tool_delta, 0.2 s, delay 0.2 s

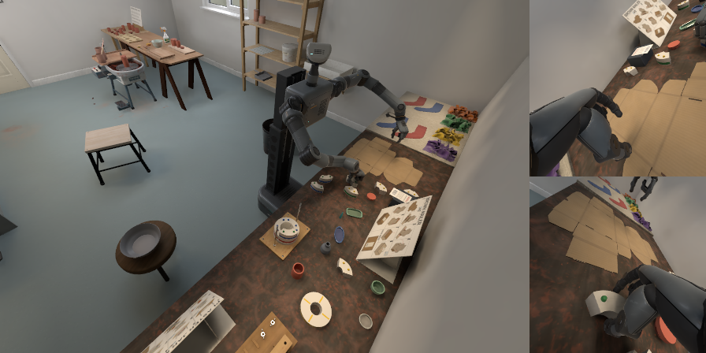R 652 1089 1033, -1 100 0, 93 1 37, 31, tips 17 14 123, 26 79 125, 6 44 75, -13 41 66. L 1012 952 1334, 0 100 -5, -30 5 95, 31, tips 16 -14 123, 26 -78 125, 6 -44 75, -13 -40 66. Base. Camera 1859, 3 72 69, 100 -4 0

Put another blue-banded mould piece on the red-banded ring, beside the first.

R500500500500500500485t501508500i499491500m500500499r500500500 L500500500500500500499t500500500i500500500m500500500r500500500 B500500500
